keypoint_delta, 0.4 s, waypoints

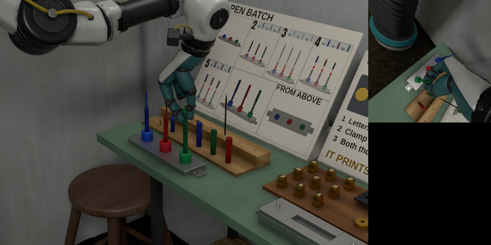R 5 457 1084, 26 95 -17, -79 31 53, 2, tips 15 37 124, 24 55 126, 6 54 125, -10 41 62, -21 40 56. Base. Camera 579, 0 40 92, 100 0 0

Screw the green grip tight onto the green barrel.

R529500515426502463459499473t501506498i499497499m500499500r499500499l500501499 B500500500
